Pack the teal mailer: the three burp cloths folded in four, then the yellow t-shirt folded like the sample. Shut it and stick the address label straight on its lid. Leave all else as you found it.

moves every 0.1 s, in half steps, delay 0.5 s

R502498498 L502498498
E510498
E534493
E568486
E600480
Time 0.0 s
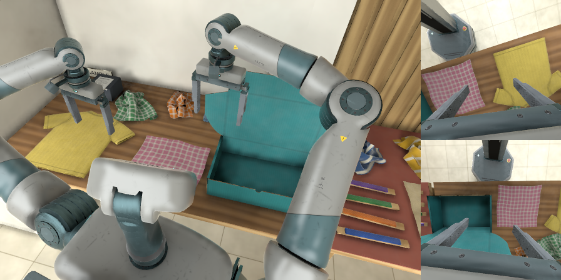C545 R508642416500600500408500540128e573590363 L405666428500600500408500540128e334622387

E619476
E620476
R501498496 E603479
E570486
hold
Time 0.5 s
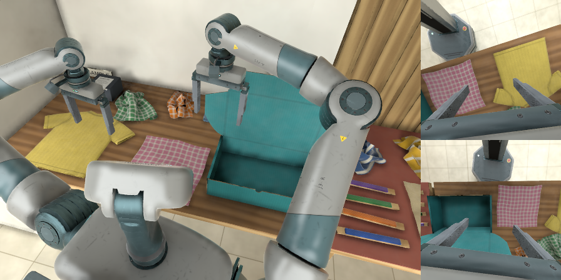C545 R508641416500600500408500540128e573590363 L405666428500600500408500540128e334622387

hold
hold
hold
hold
hold
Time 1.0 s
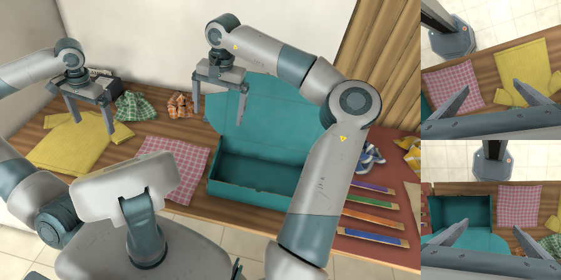C545 R508641416500600500408500540128e573590363 L405666428500600500408500540128e334622387

hold
E489502
E465505
E431511
E397516
E372520
E362522
E367521
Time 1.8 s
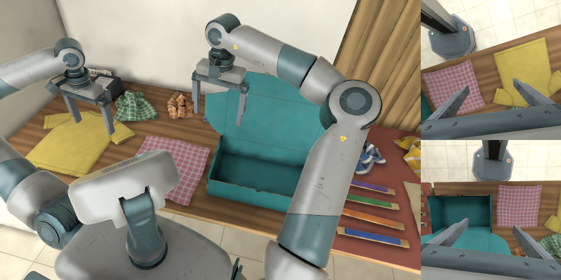C545 R508641416500600500408500540128e573590363 L405666428500600500408500540128e334622387

E386518
E419512
hold
hold
hold
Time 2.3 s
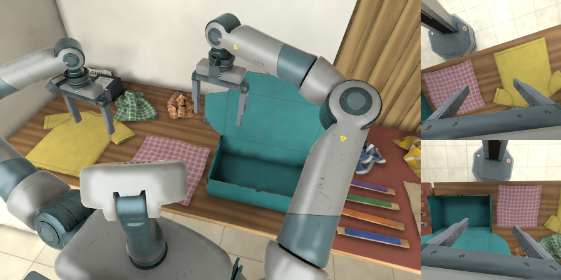C545 R508641416500600500408500540128e573590363 L405666428500600500408500540128e334622387

hold
hold
hold
hold
B500503502
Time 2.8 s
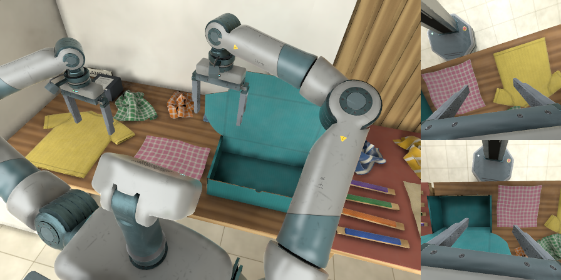C545 R508641416500600500408500540128e573590363 L405666428500600500408500540128e334622387

B498513509
B495528520
B492542529
B490551535
B489554537
B490551535
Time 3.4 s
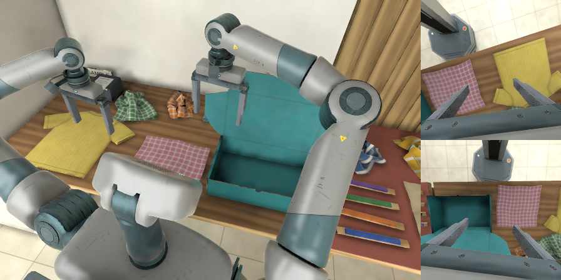C545 R507641417500600500408500539128e570590364 L403665427500600500408500539128e331622387

B492541529
B495527520
hold
hold
hold
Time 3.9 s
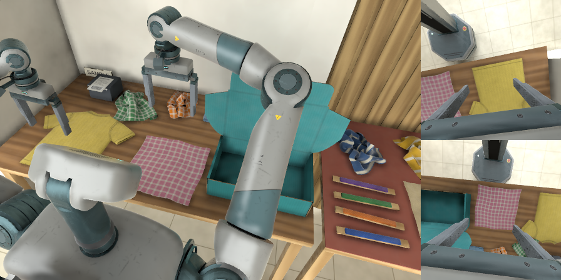C545 R463641425501600500404501527128e535590381 L359666423501600500404501527128e295622374

hold
hold
hold
hold
hold
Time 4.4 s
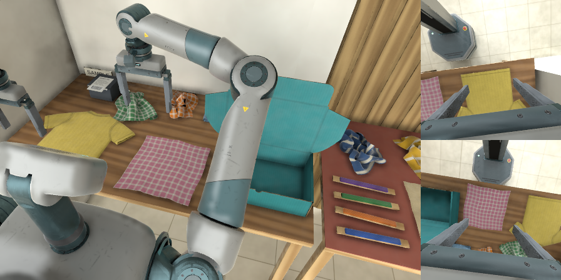C545 R455641427500600500403500524128e527590384 L351665421500600500403500524128e287621370

hold
hold
hold
hold
hold
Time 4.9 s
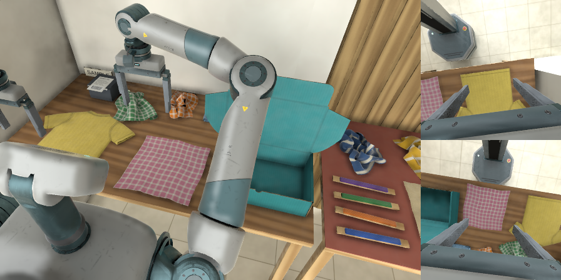C545 R453641427500600500403500524128e526590384 L349666421500600500403500524128e286622369

R518500491500512500495 L537498501500512500495e516482523
R532500488500524500490 L573498505500524500490e532466546
R546504485500534500500 L601500508500536500500e547458567
R548506484500538500495 L609502508500538500495e555456571
R546510485500540500500 L607506507500538500500
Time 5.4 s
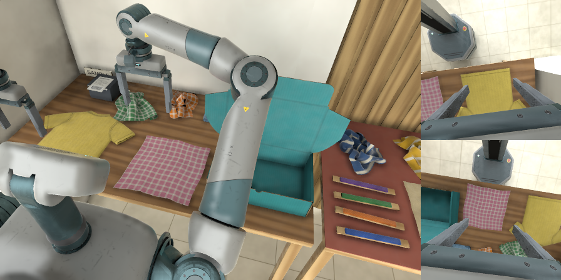C545 R453641427500600500403500524128e526590384 L349666421500600500403500524128e286622370

R541510484500538500494 L602508506500538500494
R541514484500538500500 L598508507501538498500
R542518486500538500495 L595510508501540498495
R542520486500538500500 L592512506501538498500
R540524486500538500495 L588514507500538498495e565468554
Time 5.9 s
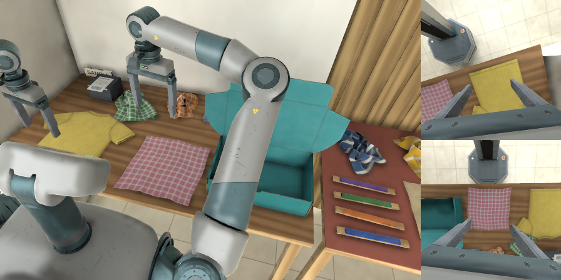C545 R461643424500600500411500545113e533589381 L367666423499600499410500545113e295613381

R538526487500538500500 L586514506500538498500e566470552
R536528487500538500495 L582516507500538500495
R536530487500538500500 L580518505502538500500
R534532488500538500495e529502483 L576518506502538500495
R532534488500538500500 L571520505500538498500
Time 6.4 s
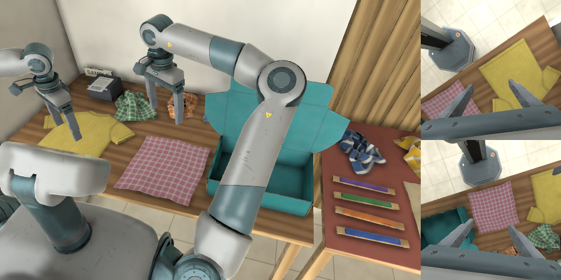C545 R470647422500600500429500570097e541589377 L389669425500600500428500570097e308605393

R530536488500538500495 L569522506500538498495
R530538488500538500500 L565524505500538498500
R528540489500538500495 L563526505502538500495e557502540
R528542489500538500500 L559526504502538500500e554502536
R526544489500538500494 L556526503502538500494e554506534
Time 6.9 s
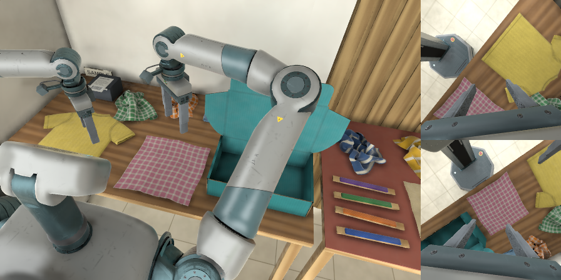C545 R477654420500600500448500586087e547589373 L403673427499600500448500585087e322601404

R524546490502538500500 L552528502500538500500e547512534
R523548492500538500495 L548528503500538498495e545516532
R523548492500538500500 L544530504500538498500
R521550493500538500495 L540530505500538500495
R518552491500538500500 L538532503500538500500
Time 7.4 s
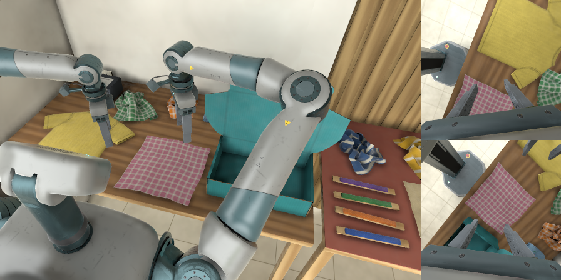C545 R483663418500600499474501597071e553590370 L416679428499600500474500596071e334601412

R517554494502538500495e510512500 L533532502502538500495
R517554492500538502500e510512500 L530534503501538498500
R515556494500536500500 L525536502500536498500
R515560494500526500500 L523540503500526500500
R513572495 L521546501
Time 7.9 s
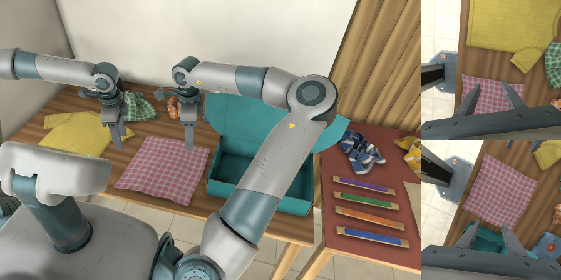C545 R487673417500600500502500600061e556592369 L425685429499600500502501600061e343605418

R511586495 L518554500e526526520
R509596496 L516562500e521528519
R509606496 L513568501e521534519
R507604496 L508570500e515538519
R505576495 L506550501
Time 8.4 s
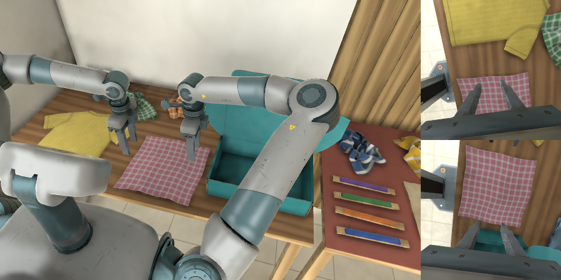C545 R490686416500600500524500597056e558596370 L431694430500600500524500597056e348610423

hold
R499510496 L501506498
hold
hold
hold
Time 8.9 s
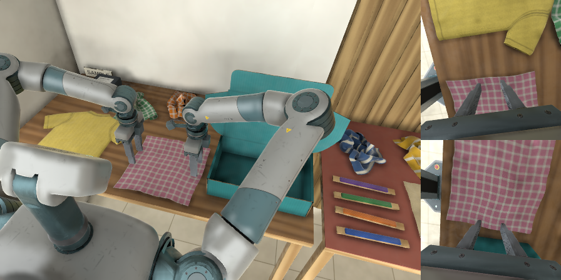C545 R492707416500600499524501597056e559606376 L434708431499600500524500597056e352617426

hold
hold
R501496498 L500496498
hold
L500496498
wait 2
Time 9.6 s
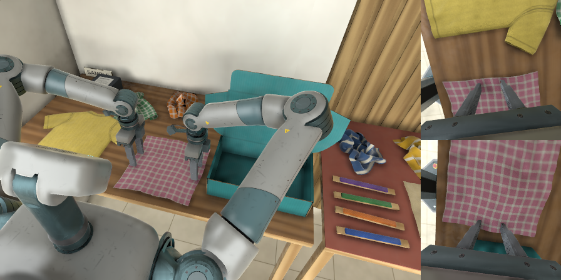C545 R492709415500600500524500597056e559607376 L434709430500600500524500597056e353617427

R500502498 L500502498
R500510498 L500510498
R500516498 L500514498
R500516498 L500514498
R500510498 L500510498
R500508498 L500506498
R500506498 L501504498
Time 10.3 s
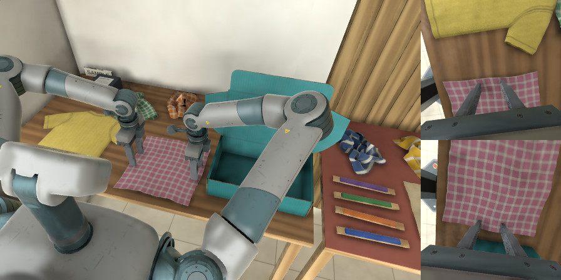C545 R492709415500600500524500597056e560607376 L434709430500600500524500597056e353617427

R500508498 L501504498
L500506498
R500506498 L500508498
L500506498
hold
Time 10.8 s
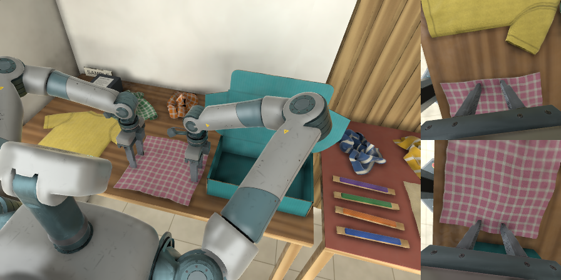C545 R492711415500600500524500597056e559608377 L434711430500600500524500597056e353619427

R500506498500500502493 L500504498500500500493
hold
R500504498
L500502498
R500504498500500500493 L500502498500500500493
hold
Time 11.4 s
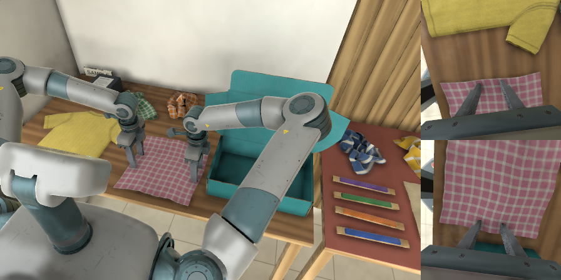C545 R492711415500600500524500597052e559608377 L434711430500600500524500597049e353619427

L500504498
hold
R501504498500500500493 L500504498500500498493
hold
R501506498 L500502498
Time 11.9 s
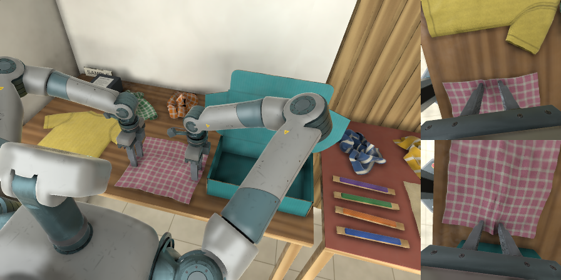C545 R492711415500600500524500597042e560609377 L434711430500600500524500597042e353619427

hold
L500504498
R500504498
hold
hold
hold
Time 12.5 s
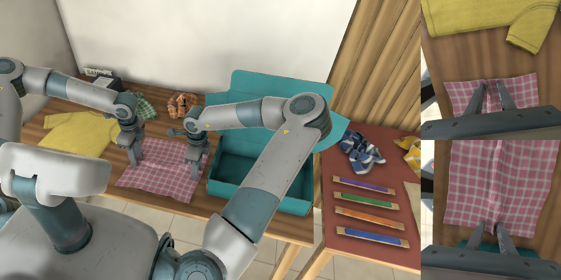C545 R492711415500600500524500597035e560609377 L434711430500600500524500597035e353619427

R501506498
hold
R501504498 L500502498
hold
L500504498
hold
R500506498
hold
hold
R501504498
hold
hold
hold
R501506498 L500502498
hold
L500504498
R501504498
hold
hold
R500506498
hold
hold
R501504498
hold
hold
hold
R501506498 L500502498
hold
L500504498
R501504498
hold
hold
R500506498
hold
hold
R501504498
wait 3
R501506498 L500502498
hold
R500504498500500500493 L500504498500500500493
hold
hold
R501506498
R501506498500500500493 L500504498500500500493
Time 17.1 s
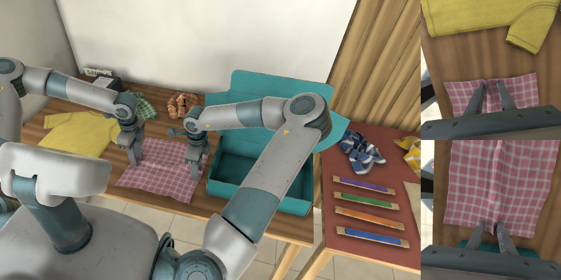C545 R492711415500600500524500597035e560609377 L434711430500600500524500597035e352619427

hold
R500504498
hold
R500506498500500500493 L500504498500500500493
hold
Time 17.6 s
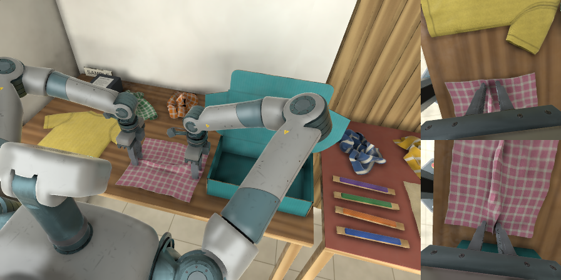C545 R492711415500600500524500597021e560609377 L434711430500600500524500597021e353619427

R501504498500500500497 L500502500500500500497
hold
R501506498500500500496 L500504500500500500496
hold
R501504498 L500504498500500500497
hold
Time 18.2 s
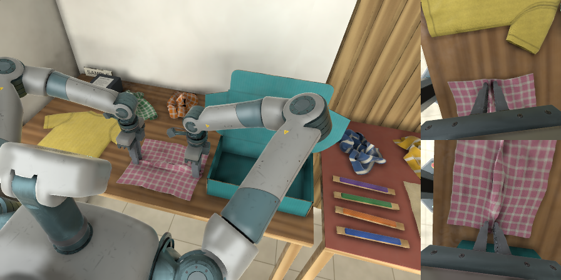C545 R492711415500600500524500597012e560609377 L434711430500600500524500597013e353619427

R501504498500500500495
R501506498
L498502500
R501504498
hold
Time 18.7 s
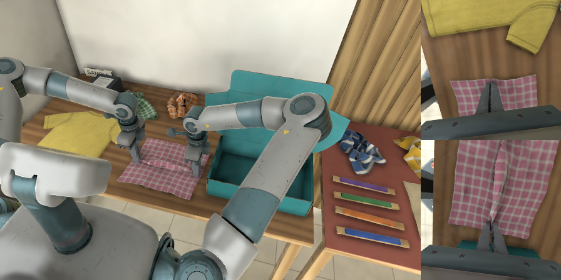C545 R492711415500600500524500597007e560609377 L434711430500600500524500597002e353619427

L500504500
hold
R501506498
hold
hold
R501504498
hold
L498502499
R501506498
hold
R501504498 L500504498
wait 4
R501506498
L498502500
R501504498
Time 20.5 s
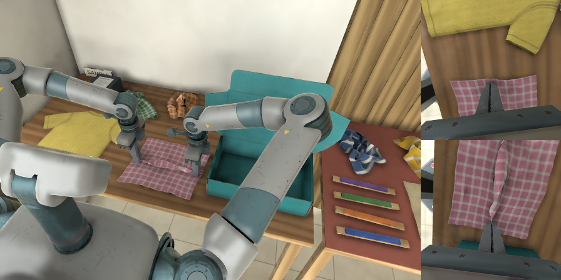C545 R492711415500600501524499597002e560609377 L434711430500600500524500597002e353619427

hold
L500504498
hold
R501506498
hold
hold
R501504498
hold
hold
hold
L498502499
R501506498
hold
R501504498 L500504498
hold
hold
hold
hold
R501506498
hold
R501504498
hold
hold
hold
R501506498 L500502498
hold
R501504498
L498504500
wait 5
L500496498
L498496500500500502507
L499496502
L501496506500500500508
L502496508
L502498510500500500508
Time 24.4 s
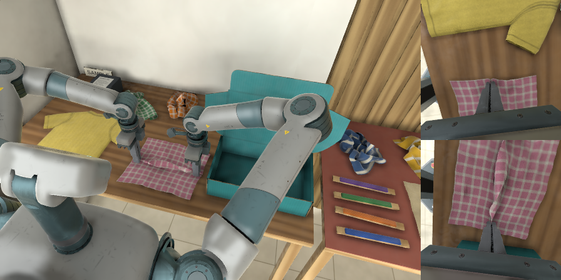C545 R492711415500600501524499597002e560609377 L434711430500600500524500597002e353619427

L502498510
L504500507
L503502505
L500504502
L500504500
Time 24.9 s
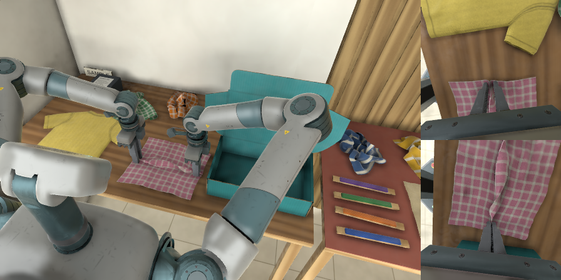C545 R492711415500600500524500597002e560609377 L434711432500600500524500597024e353619427

hold
hold
hold
L500504498
L500506498
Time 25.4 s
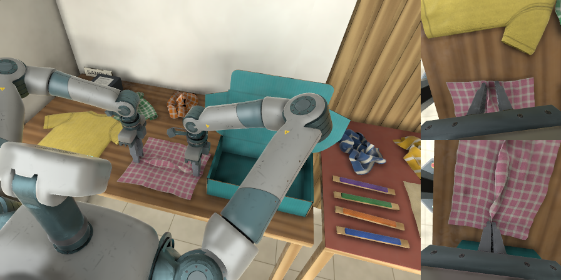C545 R492711415500600501524499597002e560609377 L434711433500600500524500597024e353620428

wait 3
L500506498500500500495
L499506496
L498506492500500500491
L498506490
L498506490500500500496
L496506491
L496506491500500500497
L496506491
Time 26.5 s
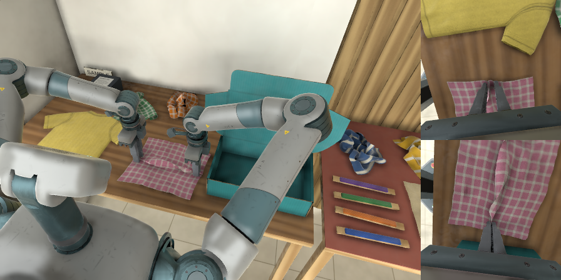C545 R492711415500600501524499597002e560609377 L434711433500600500524500597014e353620428

L496506491498500500495
L496506491
L496506491
hold
hold
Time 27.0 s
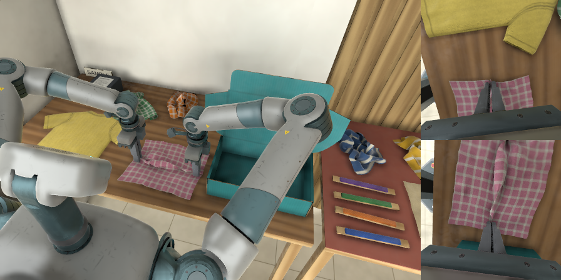C545 R492711415500600501524499597002e560609377 L434711432500600501524499597006e353620428

hold
hold
R501492498502500500500 L498492499502500501500
R502476500504500499500 L498478499506500501500
R502462501506500499500 L498464500508500500500
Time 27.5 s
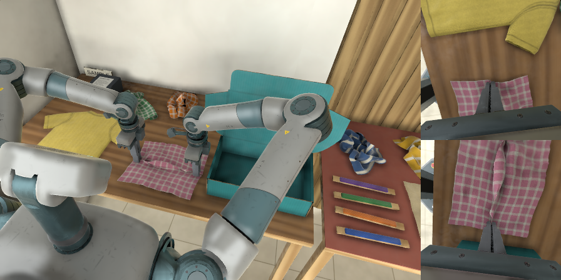C545 R492711415500600501524500597002e560609377 L434711431500600500524500597002e352620427

R502454501508500498500 L498454500510500498500
R502454501509500496500 L498454500510500498500
R503456503509500496500 L499456504508500498500
R504456507507498496500 L499456506508500498500
R504456509508498498500 L499456506508500500500
R505454511510500498500e496472484 L500454508512500499500e497468486
R505452511514500497500 L500452510514500499500
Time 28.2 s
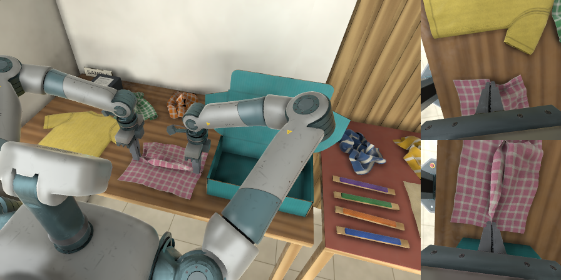C545 R492705416501600505524495597002e561605374 L434705431501600505524495597002e351616426

R506448515513500495500 L501448514514500497500
R507448519515500494500 L502448518514500497500
R508450525513500495500 L504450524516500496500
R509454527516500496500 L505452528516500498500
R509458529516500496500 L505458528516500498500
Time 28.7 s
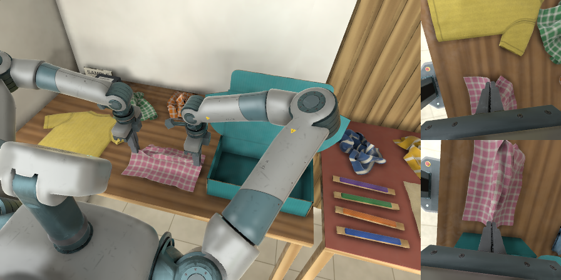C545 R493697418502599511523489597002e560599370 L434697432503599511524489596002e349610423

R509464529516500496500 L505464530516500498500
R509472529514502497500 L505472530514500499500
R509480529513502495500e489488498 L505480530514498497500
R510484531513500495500e492490500 L506484532512500497500e503492497
R510486531513500495500e492494502 L506486532512500497500
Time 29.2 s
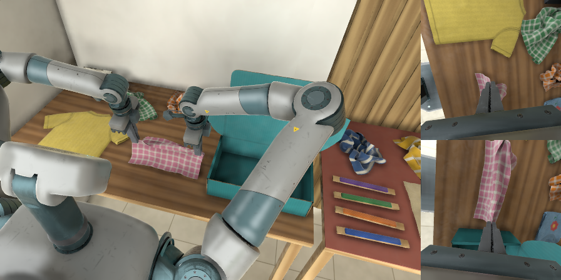C545 R494687422505598521523479595002e560594367 L435687437505598521524478595002e348605420

R510488533512500497500e497500503 L506488533512500499500
R510492533512500497500 L508492533512500499500
R508496525 L506496523510500500500
hold
hold
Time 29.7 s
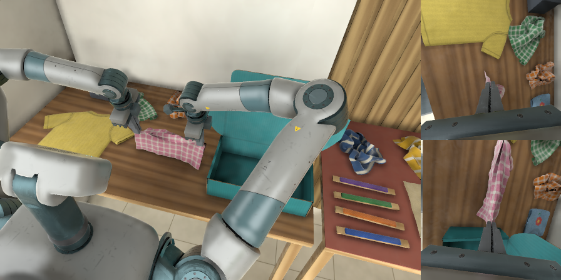C545 R496682429507595530522469592002e559591366 L436682443508595530523469592002e348603419

L498498500
hold
hold
hold
hold
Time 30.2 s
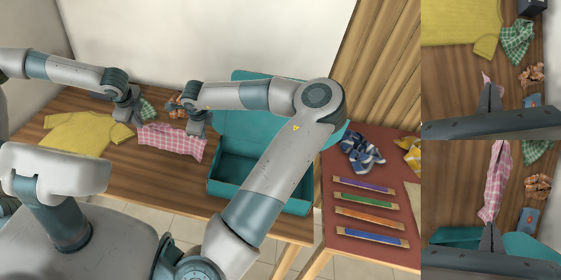C545 R497681434508593535522464591002e559591366 L438681448509593536523463590002e349603419

hold
hold
hold
hold
hold
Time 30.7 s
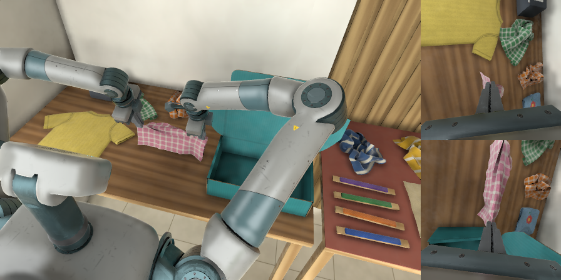C545 R497681434508593536522463590002e559591366 L438681449509593536523463590002e348603419

hold
hold
hold
hold
hold
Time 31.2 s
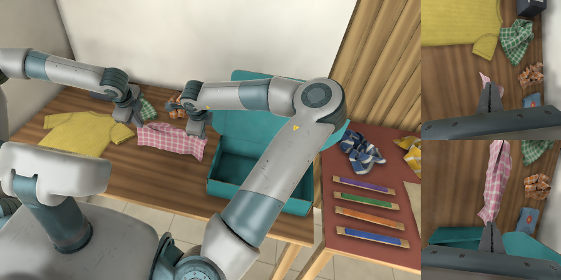C545 R497681434508593536522463590002e559591366 L438681449509593536523463590002e348603419

hold
hold
hold
hold
hold
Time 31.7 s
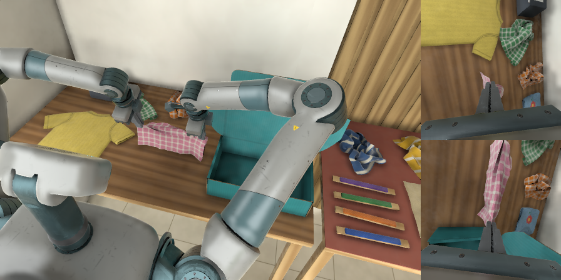C545 R497681434508593536522463590002e559591366 L438681449509593536523463590002e348603419

R500506490502502500500 L498506492502498500500
R496512483504502499500 L496512484
R494518475 L494518477
R493518471505500497500 L493518473502500500500
R492516469 L492516469504500499500
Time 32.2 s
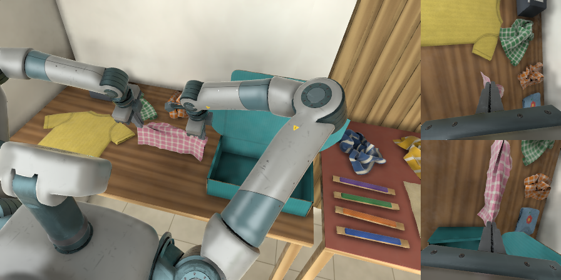C545 R497681434508593536522463590002e559591366 L438681449509593536523463590002e348603419

R491516465503500497500 L491516463
R490514461 L490514461504500499500
R492516459502502500500e496496499 L490516459
R492518461e496496501 L490518461502500500500
R491522463502500500500 L491522463
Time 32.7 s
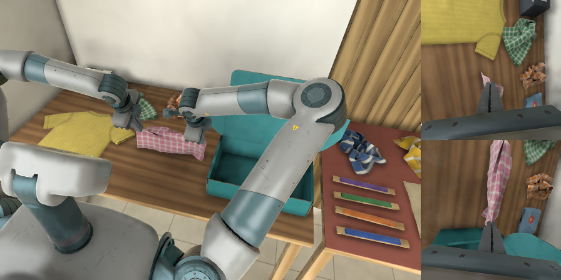C545 R495684430510592538522461589002e559591366 L437684445509592538522461590002e348604419

R491526465502500500500 L492524467502500500500
R492530467 L492528469
R494532468502500500500 L492532469
R495532470 L492532469
R495532470 L493532471502500500500e510510508
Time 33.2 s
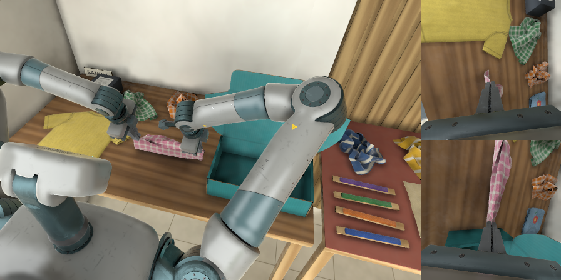C545 R494688422510591540522459588002e558590366 L435688437510591540522459589002e347604419

R493530473502500500500 L493530471
R493530471 L493530471
R493528473 L493528471
R493528473e490512519 L493528473
R496526474 L494526475
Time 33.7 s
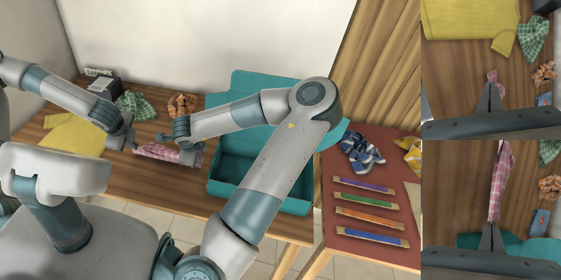C545 R492694416510591541522458588002e557593369 L434694431510591541521458588002e348607421

R495526472 L494524475
R495524472 L494524475
R495524472 L495520479
R494522475 L496516483
R495516481
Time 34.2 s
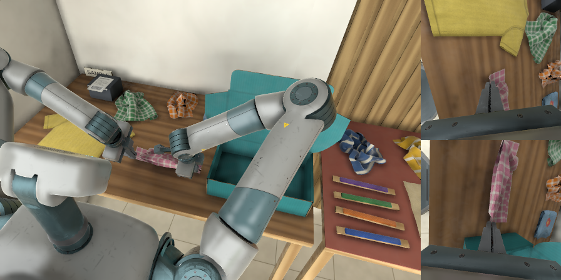C545 R491701411510590541522457588002e555596372 L432701425510591541521458588002e351609423

hold
hold
hold
hold
R500502492492500502500 L498504490493498504500
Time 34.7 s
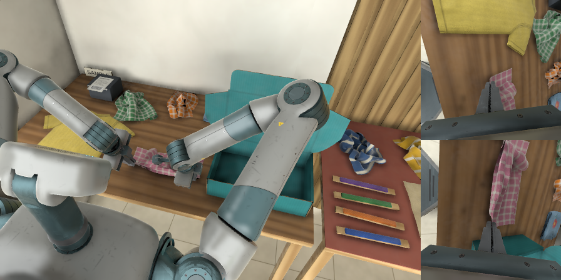C545 R489706406510590541522457588002e553599376 L431705421511591541521458588002e352612425

R498508484486500503500 L495510481487498505500
R495512481481500505500e507500494 L494516475481500507500
R495514479479500505500 L493518473479500505500
R495512479479500505500 L493518473479500505500
R495510479479500505516 L493514473481500505516
R495504481483500504500 L496506476483500504500
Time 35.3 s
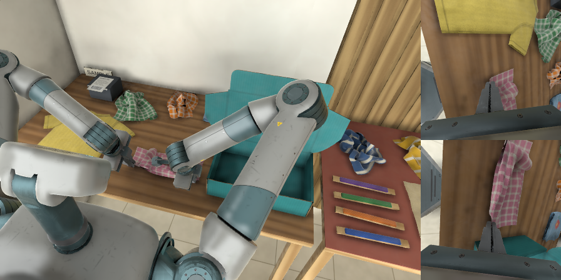C545 R489707404510592538522460589002e554599376 L431706420509592538521461590002e353612425

R496498483486500503518 L498498482486500503526
R496492484490500502500 L496494484490500502500
R496490484490500502504 L497490486490500502504
R496484483490500502500 L496484483490500502500
R495478479488500503504 L495476479488500503504
